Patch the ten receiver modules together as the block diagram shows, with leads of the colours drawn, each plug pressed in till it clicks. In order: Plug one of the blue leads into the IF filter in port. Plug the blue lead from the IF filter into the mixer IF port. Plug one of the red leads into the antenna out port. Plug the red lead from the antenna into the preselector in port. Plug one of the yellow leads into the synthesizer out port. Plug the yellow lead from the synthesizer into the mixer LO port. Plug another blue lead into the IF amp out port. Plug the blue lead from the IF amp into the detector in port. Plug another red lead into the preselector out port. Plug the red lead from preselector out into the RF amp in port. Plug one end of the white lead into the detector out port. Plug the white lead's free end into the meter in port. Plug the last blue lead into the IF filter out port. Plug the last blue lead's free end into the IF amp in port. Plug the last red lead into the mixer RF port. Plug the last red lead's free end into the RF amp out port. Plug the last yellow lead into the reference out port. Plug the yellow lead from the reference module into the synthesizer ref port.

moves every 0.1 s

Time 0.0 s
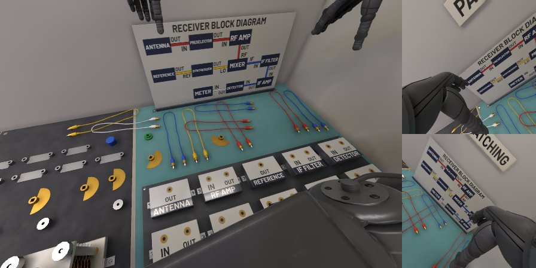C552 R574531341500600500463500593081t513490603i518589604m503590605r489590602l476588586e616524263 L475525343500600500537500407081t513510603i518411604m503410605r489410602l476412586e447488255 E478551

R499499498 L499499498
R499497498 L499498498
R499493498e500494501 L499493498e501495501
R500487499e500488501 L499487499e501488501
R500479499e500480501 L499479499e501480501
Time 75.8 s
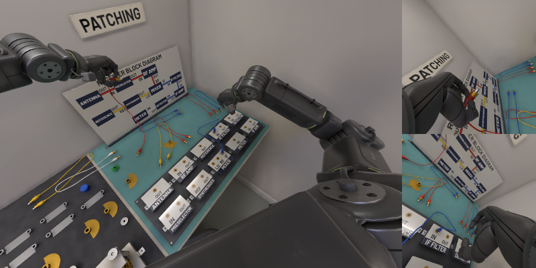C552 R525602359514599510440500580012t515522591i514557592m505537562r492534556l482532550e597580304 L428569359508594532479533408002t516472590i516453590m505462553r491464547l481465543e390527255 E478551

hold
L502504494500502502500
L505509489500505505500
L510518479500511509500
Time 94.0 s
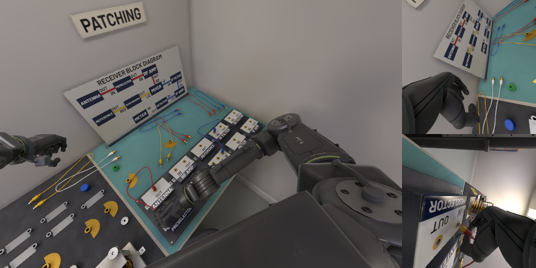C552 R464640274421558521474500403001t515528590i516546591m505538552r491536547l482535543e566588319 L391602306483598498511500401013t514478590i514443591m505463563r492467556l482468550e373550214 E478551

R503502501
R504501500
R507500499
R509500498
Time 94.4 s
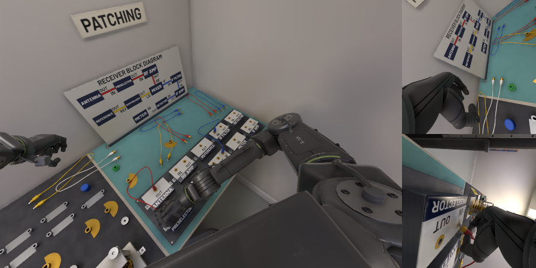C552 R465640274421558521474500403001t515528589i516546591m505538552r491536547l482535543e567588319 L391602306483598498511500401013t514478590i514443591m505463563r492467556l482468550e373550214 E478551

R510500498
R511501498
R511501498
R511502498
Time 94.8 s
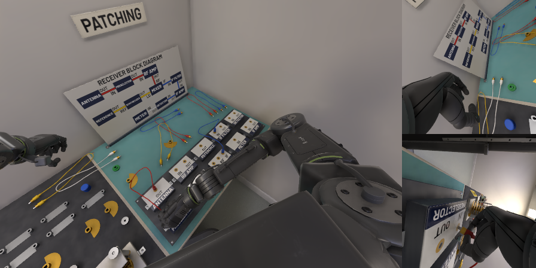C552 R468640273421558521474500403001t515528590i516546591m505538552r491536547l482535543e569587318 L391602306483598498511500401013t514478590i514443591m505463563r492467556l482468550e373550214 E478551

R509501498
hold
hold
R503502500
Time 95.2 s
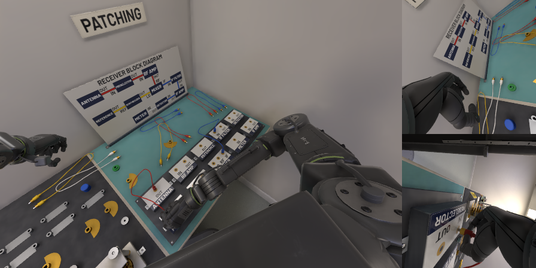C552 R469640273421558521474500403001t515528590i516547591m505538552r491536547l482535543e571587318 L391602306483598498511500401013t514478590i514443591m505463563r492467556l482468550e373550214 E478551

Rt501512495i503487490
hold
hold
R502503501498500501500t503520489i505480483m500500501l500500501
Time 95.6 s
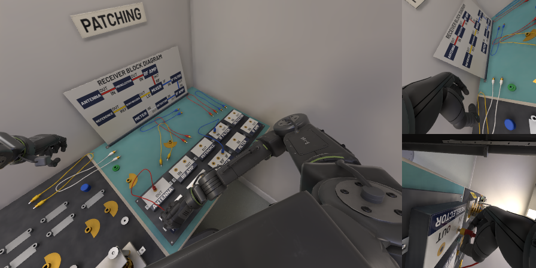C552 R469640273421558521474500403001t515528590i515547591m505538552r491536547l482535543e571587318 L391602306483598498511500401013t514478590i514443591m505463563r492467556l482468550e373550214 E478551

R502504502496500501500t505528479i507474473
R502506503494500501500t506529479i508474472
R502508504495500501500t506529478i508473471
R501508503l500500499
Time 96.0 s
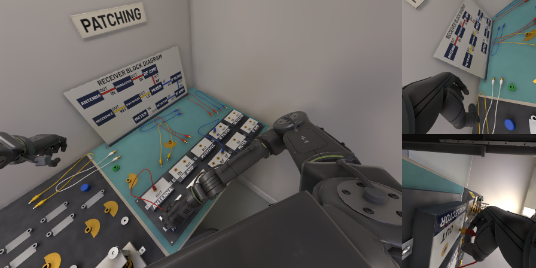C552 R469640274420557518474494404000t514531589i515549591m505538553r491536547l481535543e570586319 L391602306483598498511500401013t514478590i514443591m505463563r492467556l482468550e373550214 E478551

R502509502t507527479i509471470m500500499
R502509501t507525480
R502509502t507526477i508470473
R502507502
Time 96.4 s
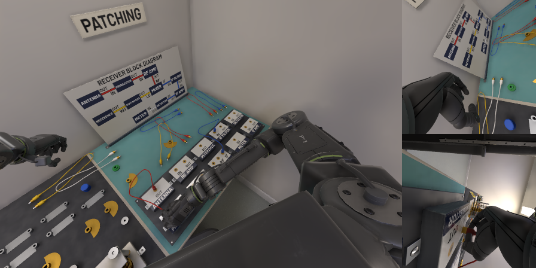C552 R469642274420557517474493404000t513533589i515551591m505538552r491536547l481535542e569586319 L391602306483598498511500401013t514478590i514443591m505463563r492467556l482468550e373550214 E478551

R502506502
R502506501
hold
hold
